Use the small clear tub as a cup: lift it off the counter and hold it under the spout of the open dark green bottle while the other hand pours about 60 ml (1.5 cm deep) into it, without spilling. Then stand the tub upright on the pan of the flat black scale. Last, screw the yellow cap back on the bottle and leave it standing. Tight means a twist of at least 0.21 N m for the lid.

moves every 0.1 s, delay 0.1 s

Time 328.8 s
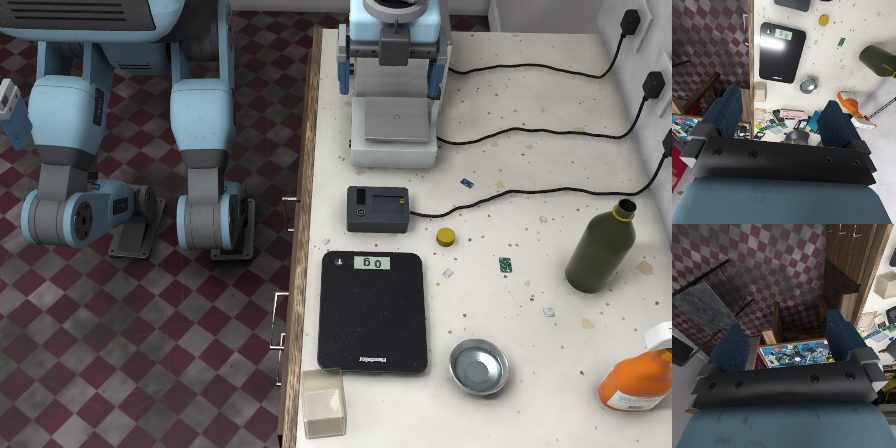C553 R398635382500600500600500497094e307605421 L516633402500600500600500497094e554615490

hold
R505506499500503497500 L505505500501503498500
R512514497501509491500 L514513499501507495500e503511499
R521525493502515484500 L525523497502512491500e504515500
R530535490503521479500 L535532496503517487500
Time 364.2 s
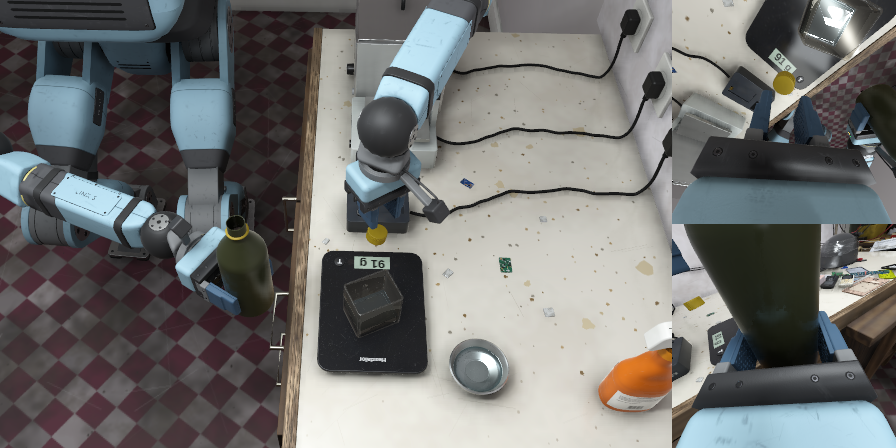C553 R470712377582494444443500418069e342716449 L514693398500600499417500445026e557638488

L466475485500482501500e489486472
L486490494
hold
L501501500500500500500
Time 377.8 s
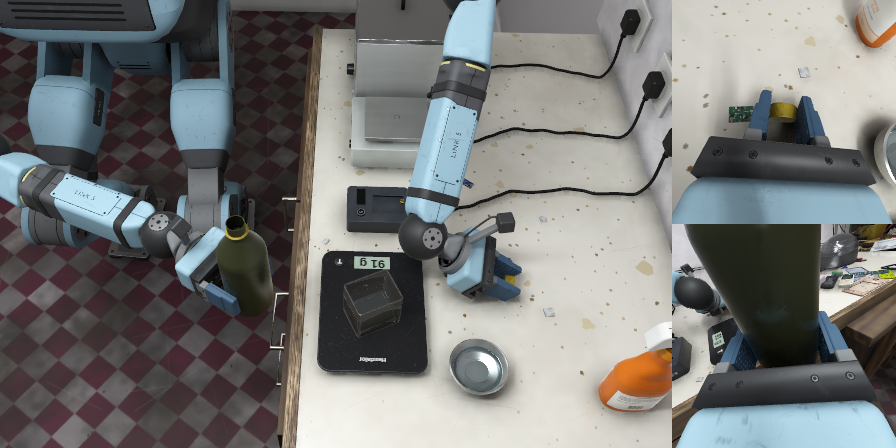C553 R470712377582494444443500418069e342716448 L574731390585550481479500402031e554649477

hold
L500499500501500501500
L500497500502500506500
L501496500502500513500
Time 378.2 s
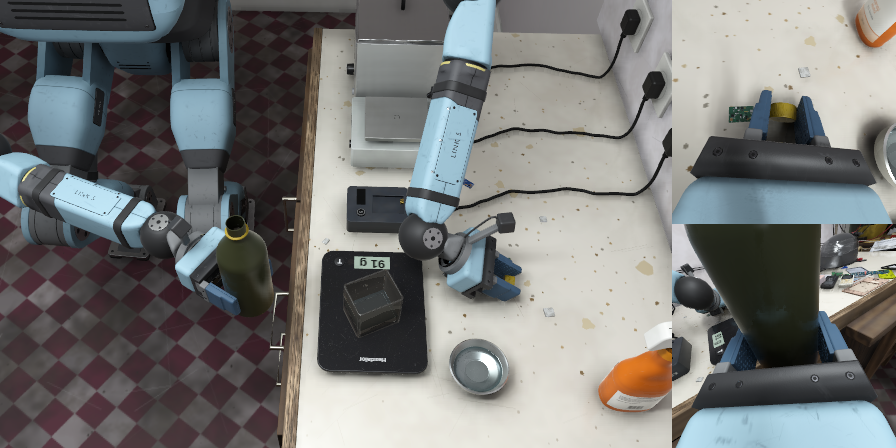C553 R470712377582494444443500418069e342716448 L574731390584551482479500402031e554649477

L501497500504500521500
L502499500506500527500
L502501500507500530500
L501502500507500532500
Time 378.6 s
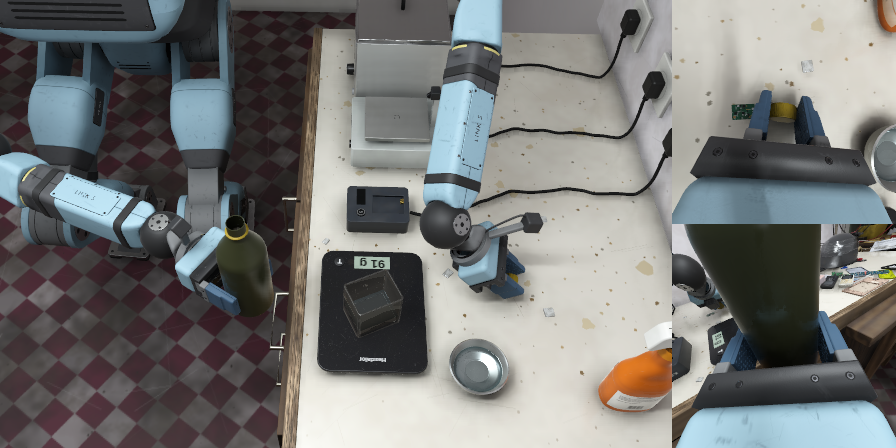C553 R470712377582494444443500418069e342716448 L574730390562578487479501402031e556647484

L500503499506500532500
L501504499506500531500
L500504499506500527500
L499504500504500521500e497499490
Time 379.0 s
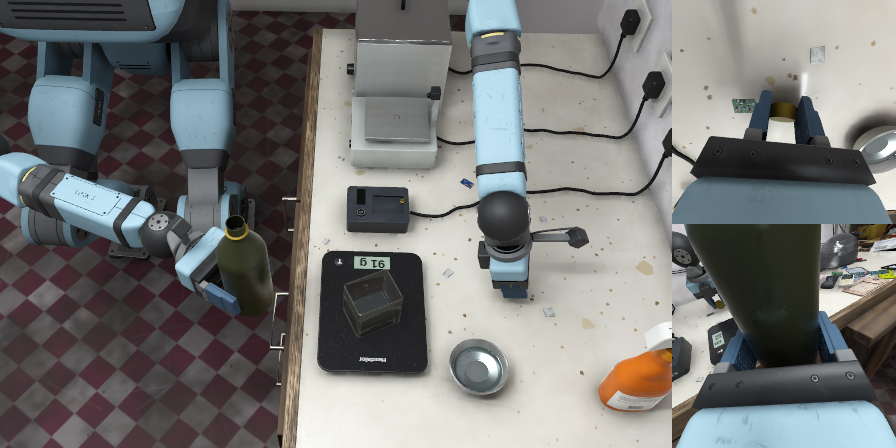C553 R470712377582494444443500418069e342716448 L575731390525597495479500402031e556647484

L499504500503500514500e497501490
L500504500502500509500e497502493
hold
L500501500500500501519
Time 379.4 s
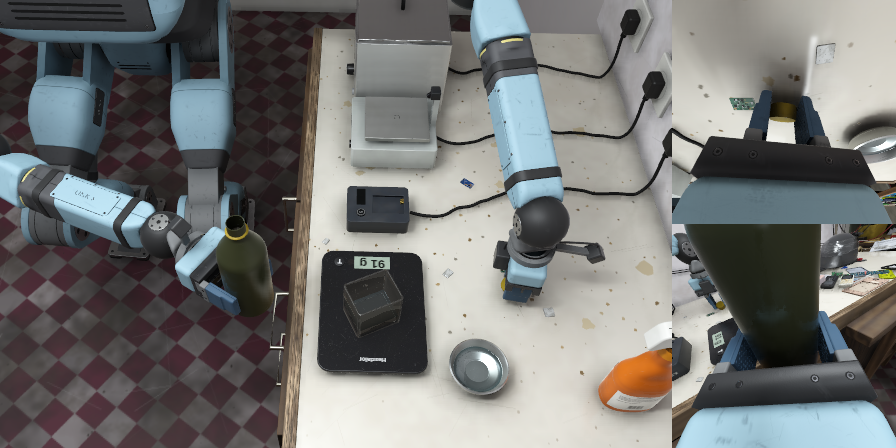C553 R470712377582494444443500418069e342716449 L575733389500600500479500402031e555647479

hold
hold
hold
hold
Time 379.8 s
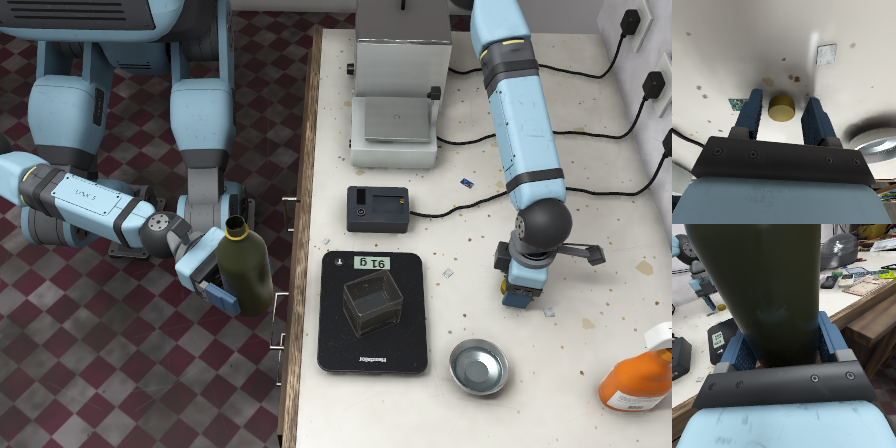C553 R470712377582494444443500418069e342716449 L575734389500600500479500402050e555648479

hold
L497502503500499500496
L494504504
L496504503
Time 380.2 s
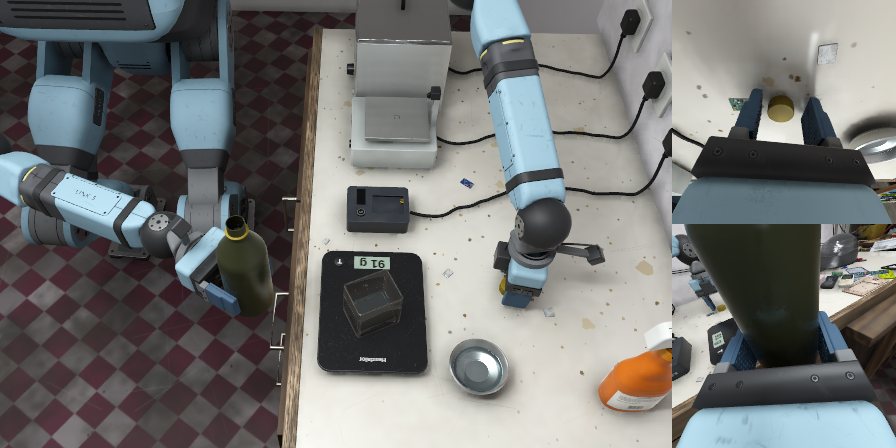C553 R470712377582494444443500418069e342716449 L574734390500600500479500402050e555648480

L498503501
L500502500
L500501500500500500495
hold
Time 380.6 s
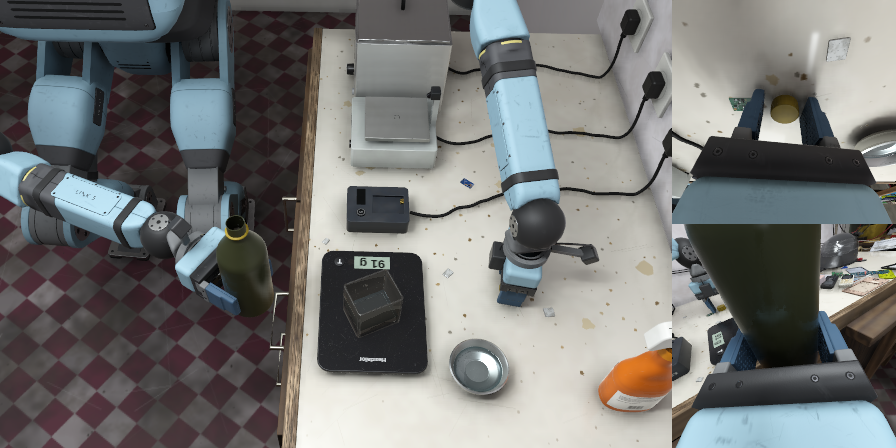C553 R470712377582494444443500418069e342716449 L573735391500600500480500402041e555648480

L500500500500500500495
hold
L500500500500500500495
hold
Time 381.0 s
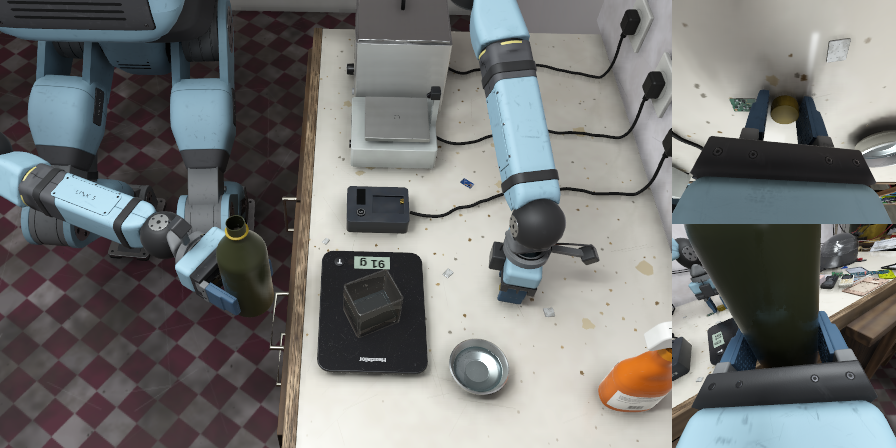C553 R470712377582494444443500418069e342716449 L573735391500600500480500402031e555648480

L500500500500500500495
hold
L500498500
L500488500
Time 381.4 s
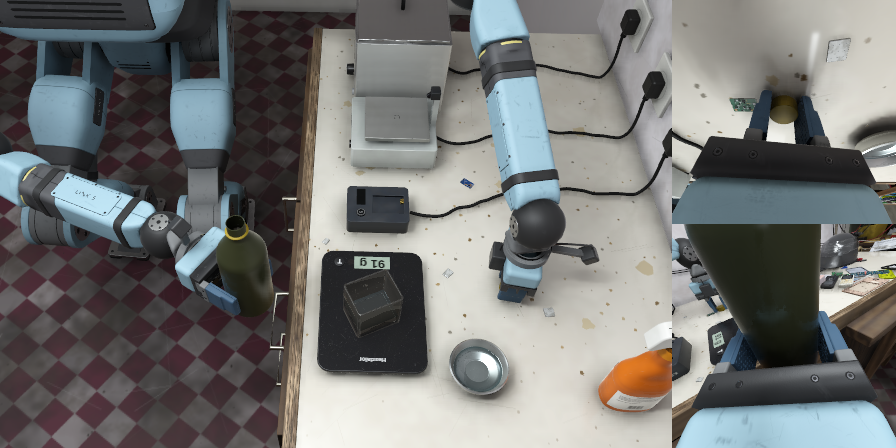C553 R470712377582494444443500418069e342716449 L573735391500600500480500402031e555648480

L498476500500498500500
L490465501500492500500
L482458503500483500500
L470455504500473500500
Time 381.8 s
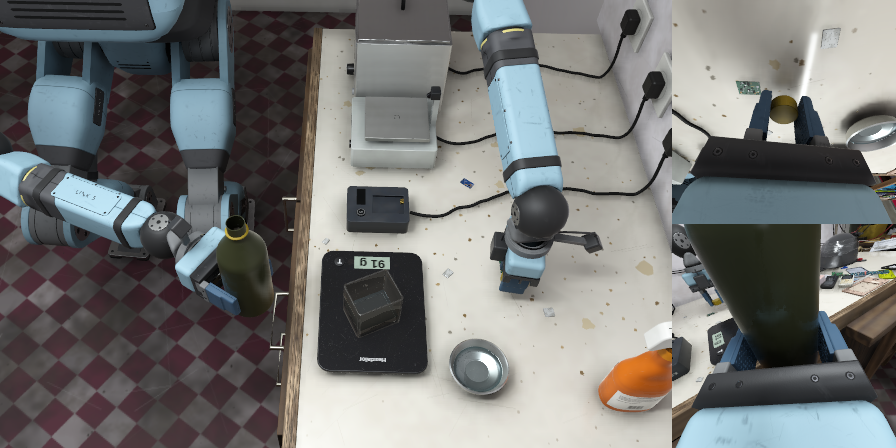C553 R470712377582494444443500418069e342716449 L571726391500600500485500401030e556646484

L462456506501466500500
L458457505501462501500
L456459505500461501500
L455460504500460500500
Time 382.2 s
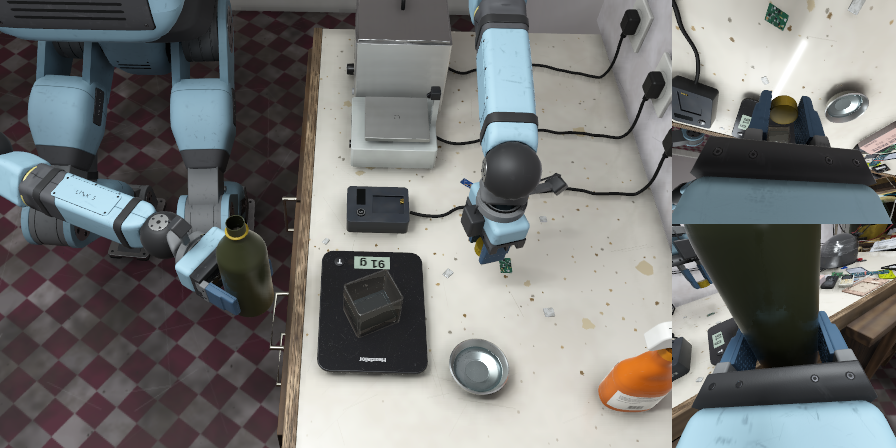C553 R470712377582494444443500418069e343716449 L556706393500600500533500405030e558643491

L454462502501459500500
L454464500501458501500
Re500501500 L454466498500458501500e497491489
L453468497500458501500e496489485
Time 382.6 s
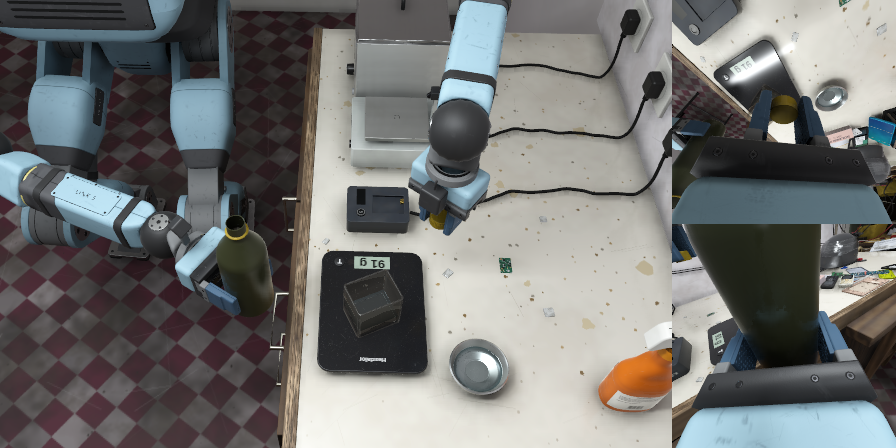C553 R470712377582494444443500418069e343716449 L536690394501600500582499442030e558641492

L453470496500459500500e495490482
L454474495500459500500e493489478
L454477493500458501500
L454479492500458501500
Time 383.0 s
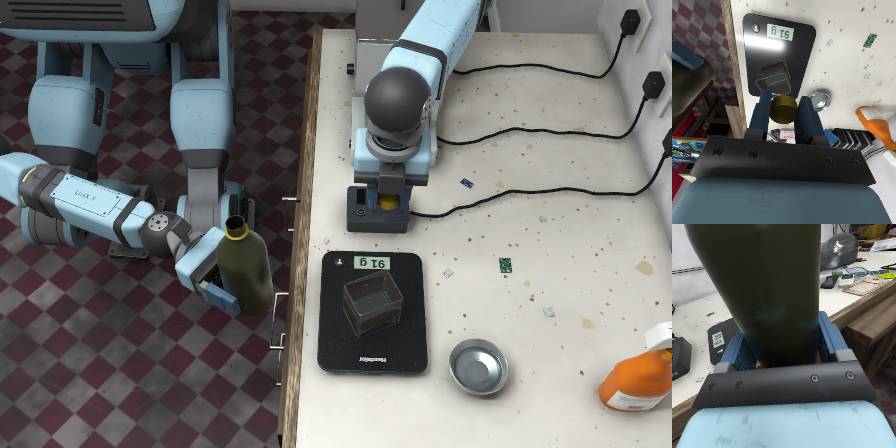C553 R470712377582494444443500418069e342717449 L516676392501600500600499501030e556637484

L454480491500458500500
L454483489500458500500
L454486487500459501500e483485467
L454489486500459501500e481484467
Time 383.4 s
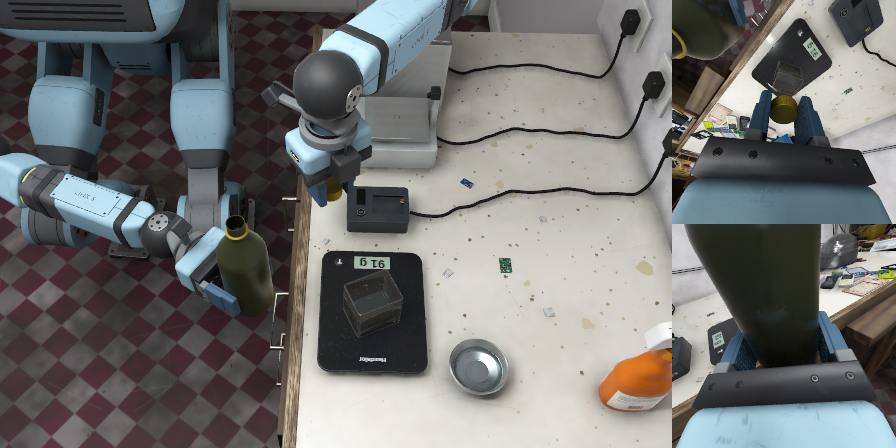C553 R470712377582494444443500418069e342717448 L496668388501600500579499561030e551632471

L455491485500459500500e479485467
L457492485500461500500
L462495486499465500500
L472503490499474500500
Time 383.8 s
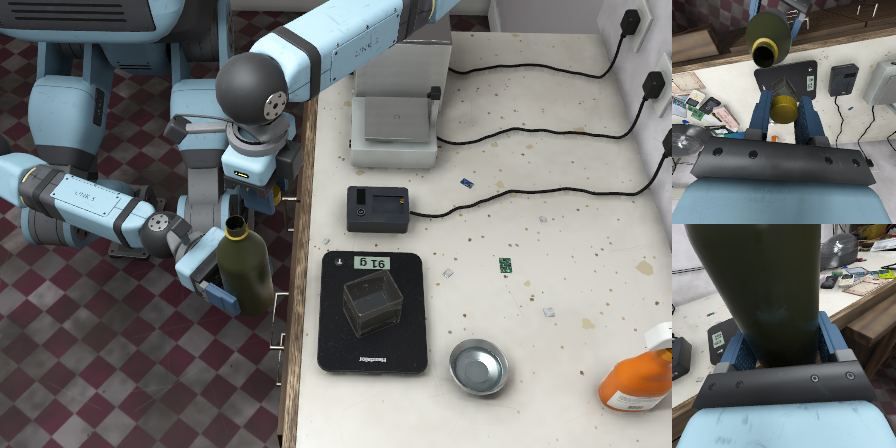C553 R470712377582494444443500418069e342717449 L476663382500600500530499595030e542625457

L483512494500484501500
L493516497500493501500
L499515500500498500500
L500509501
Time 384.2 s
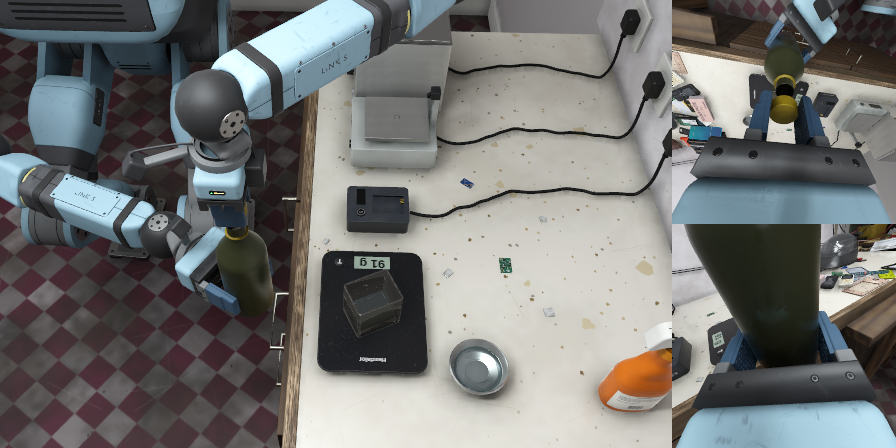C553 R470712377582494444443500418069e342717448 L467668379500600500503500600030e537626450

hold
hold
hold
L500501500
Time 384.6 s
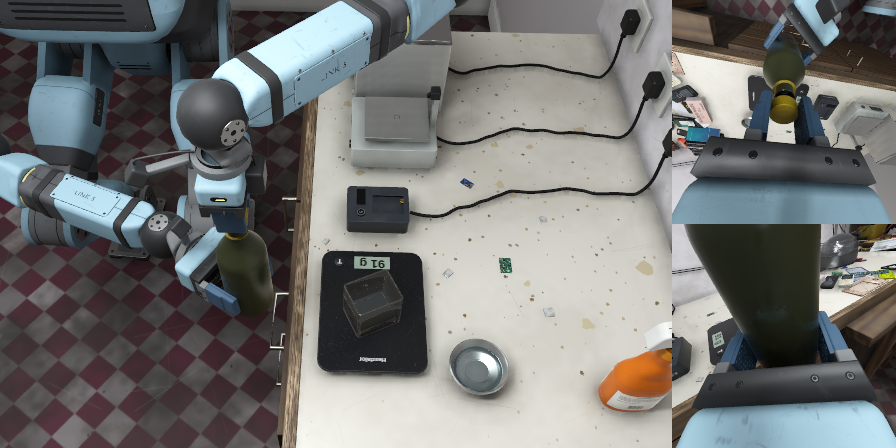C553 R470712377582494444443500418069e342717448 L467669379500600500503500600030e537626450

L499503500
L498505501
L499505501
L500505500
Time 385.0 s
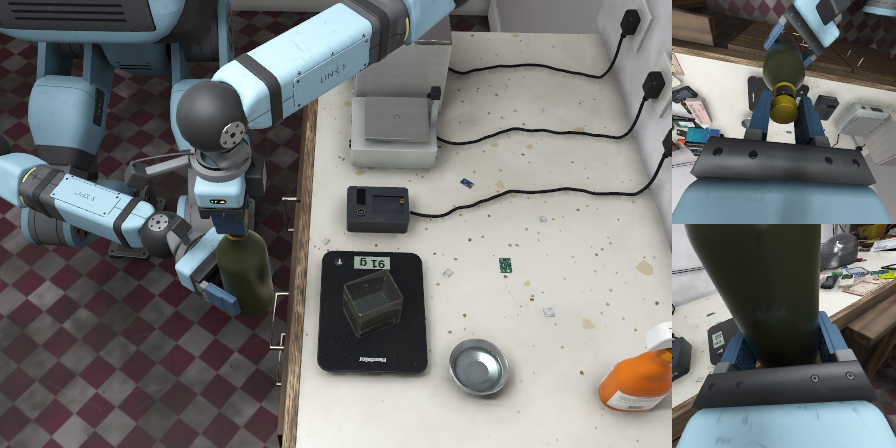C553 R470712377582494444443500418069e342717448 L467671379500600500503500600030e537626450

L500505500e500499500
L500505500e500499500
L499505500
L500506500
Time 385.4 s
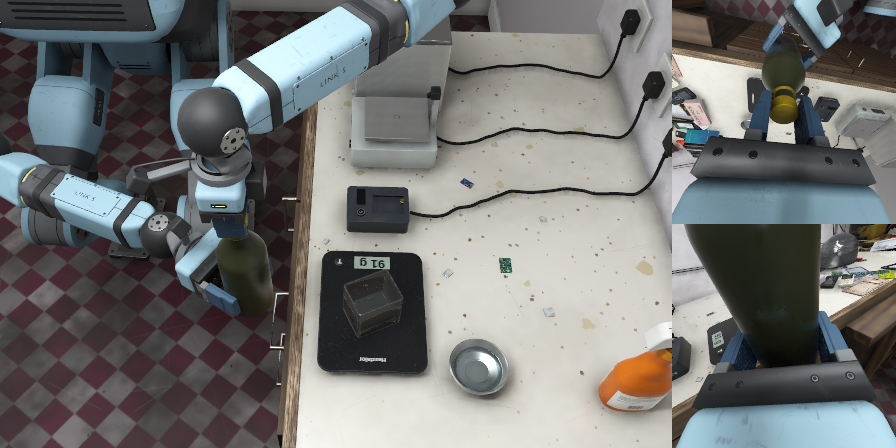C553 R470712377582494444443500418069e342717449 L467673379500600500503500600030e537626450

R500499500 L500499500
hold
hold
hold
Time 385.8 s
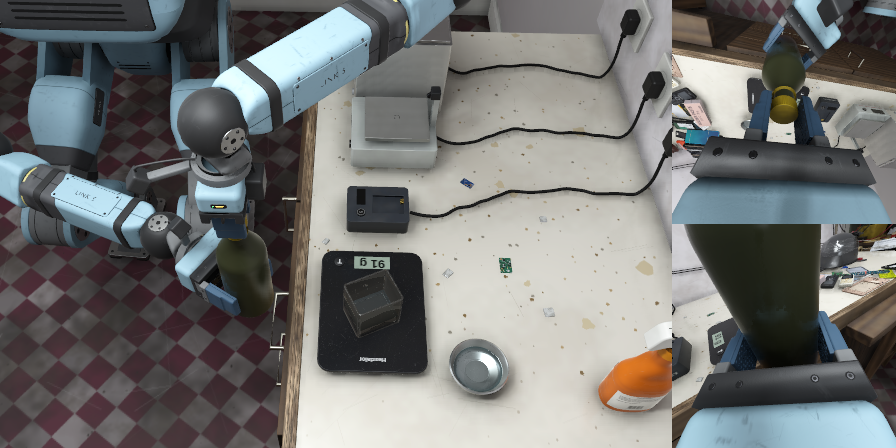C553 R470712377582494444443500417069e342717449 L467673379500600500503500600030e537627450

hold
R500500500
hold
L500499500
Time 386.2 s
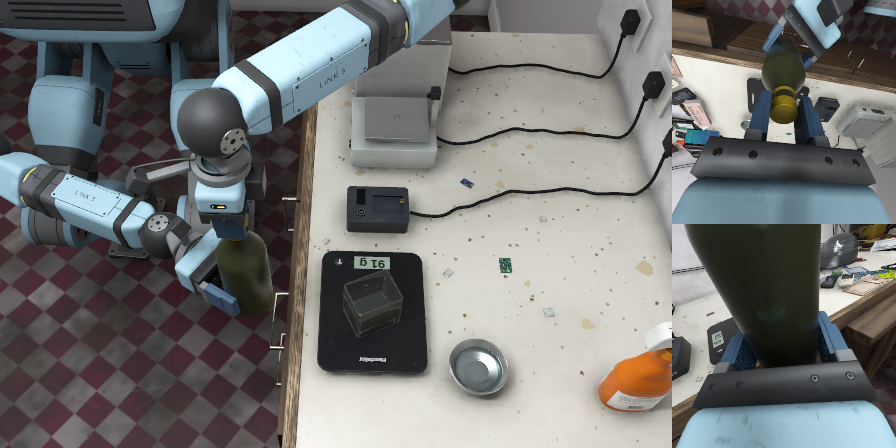C553 R469712377582494444443500418069e342717449 L467673379500600500503500600030e537627450

L500498500
hold
L499499501
hold
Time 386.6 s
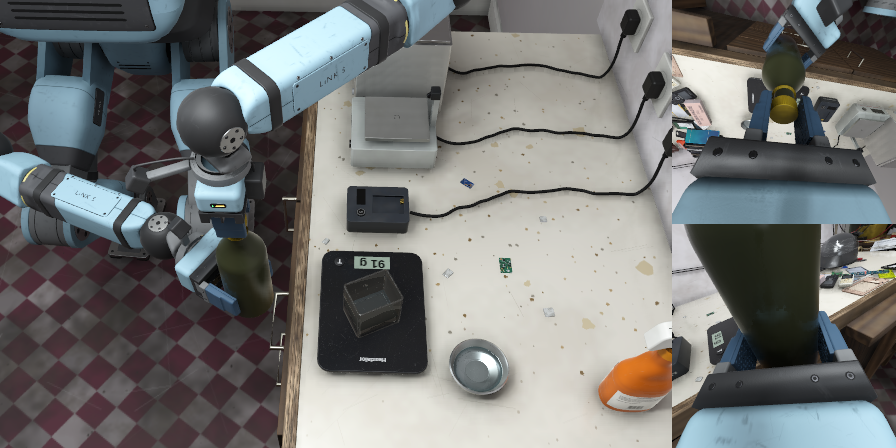C553 R469712377582494444443500418069e342717449 L467672379500600500503500600030e537626450

L500500500
L500502500
L500504500
L500505500
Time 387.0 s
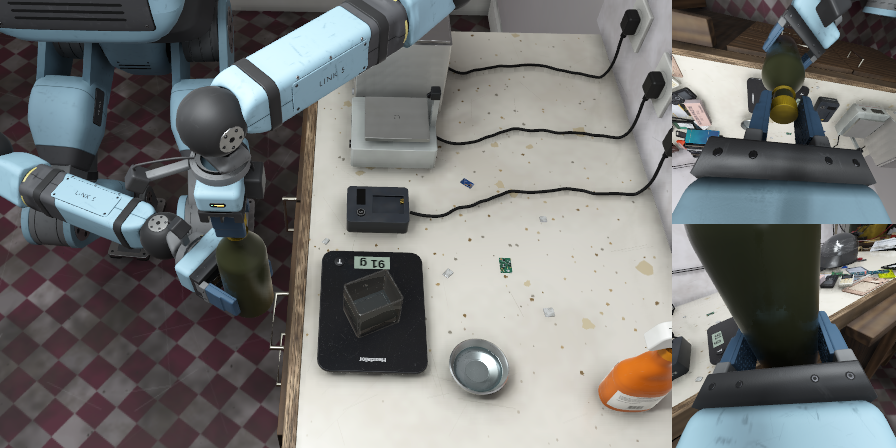C553 R469712377582494444443500418069e342717449 L466673379500600500503500600030e537627450

L500505500
L500505500
L500504500
hold
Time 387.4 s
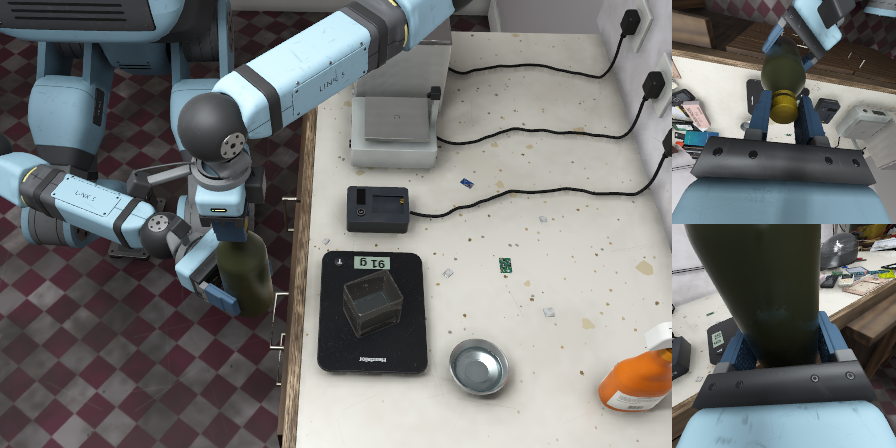C553 R469712377582494444443500418069e342717449 L466675379500600500503500600030e537628450

L500501501
hold
hold
L500501500501512500500
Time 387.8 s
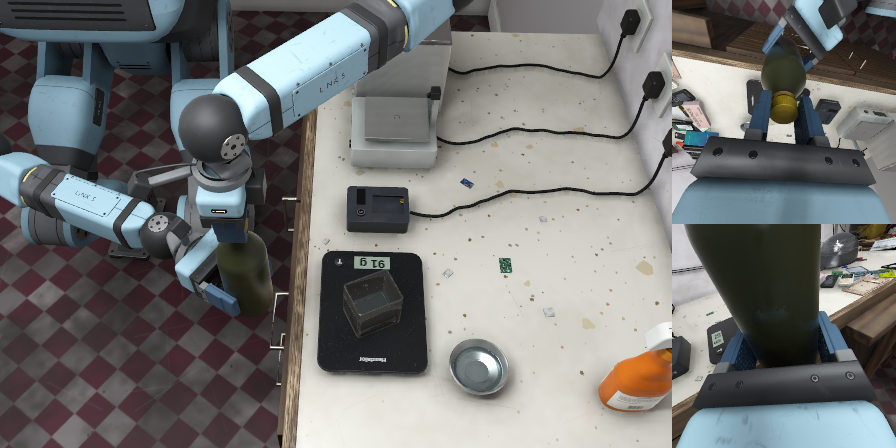C553 R469712377582495444443500418069e342717449 L466675379500600500503500600030e537628450

L500501500501527500500
L500501500500540500500e500501500
L500501501500549500500
L500500501500553500500
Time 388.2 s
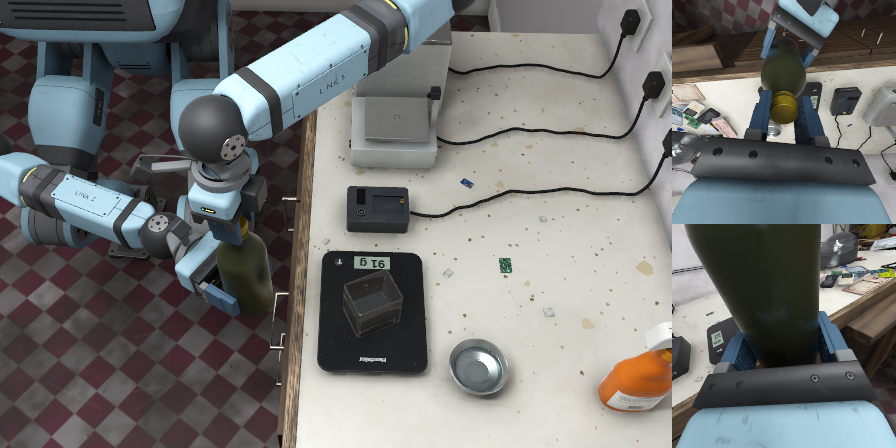C553 R469713377582495443443500418069e342717449 L467675379500600500539500592030e537628450

L500501500501554500500e500503499
L500501499501554500500
L499501500500554500500e500500500
L499501500500554501500
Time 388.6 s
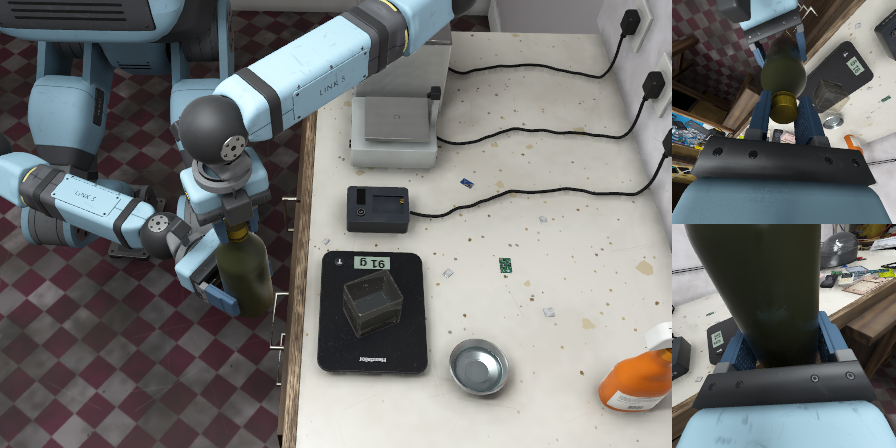C553 R469712377582495443443500418069e342717449 L467675379501600500594499535030e537630449

L499501500500554501500
L499501500500554501500e501504500
L499501500500554501500
L499501500501554501500e500501500
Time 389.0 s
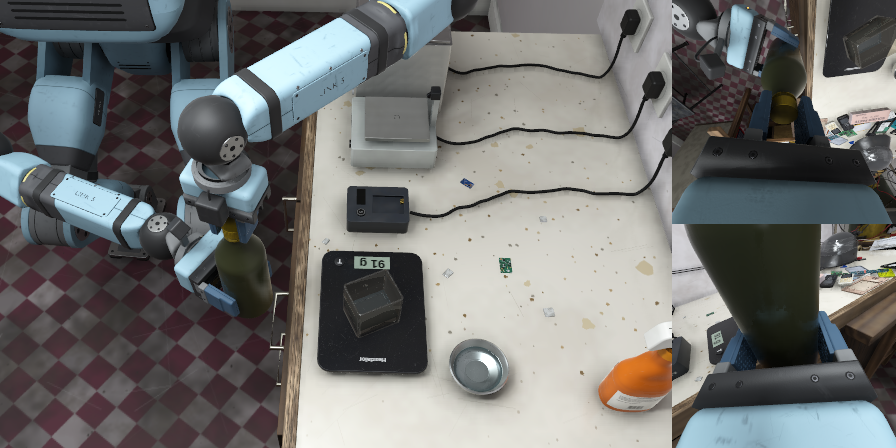C553 R469713377582494443443500418069e342717450 L467676379501600500590499456030e538631449

L499501500501554501500
L499501500501554501500
L499501501501554501500e500501500
L499501501501554501500
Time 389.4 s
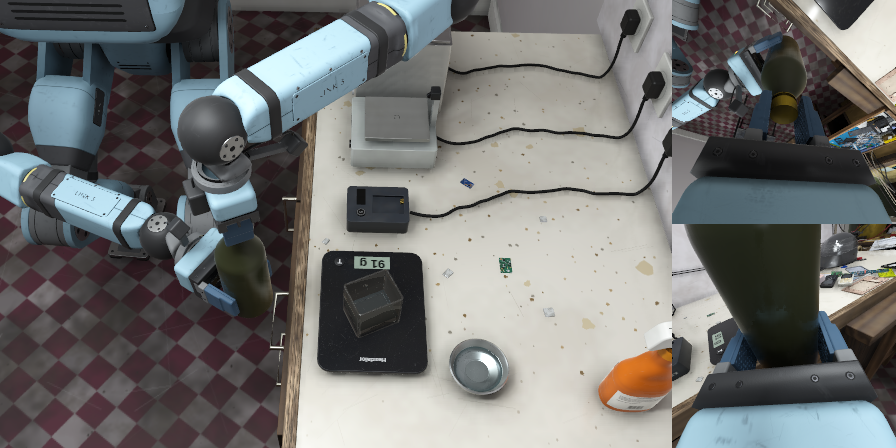C553 R469712377582494443443501418069e342718450 L467676379501600500529500404030e538632449

L499501501501554501500
L500502500501554501500e501504500
L500502500501554501500
L499501501500554500500e500501500
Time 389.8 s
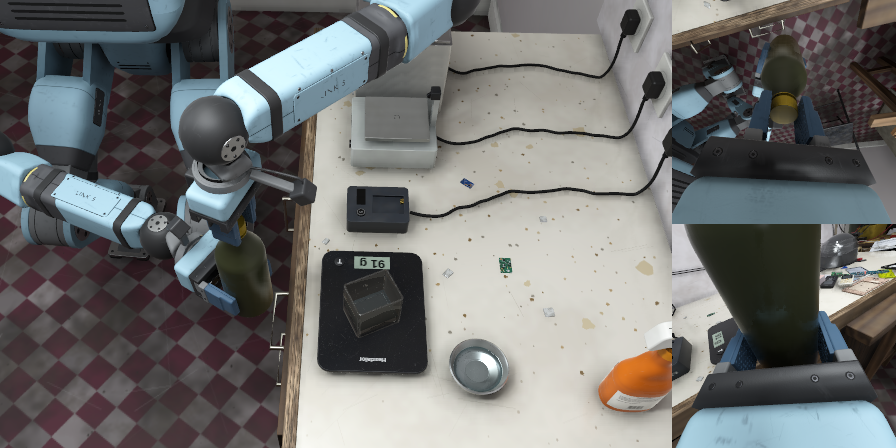C553 R469712377582494443443500418069e343718450 L467676379500600500450500414030e538633449

L499502501500552500500
L499501500500544501500
L499501500500534501500
L499501501500525500500e500499500
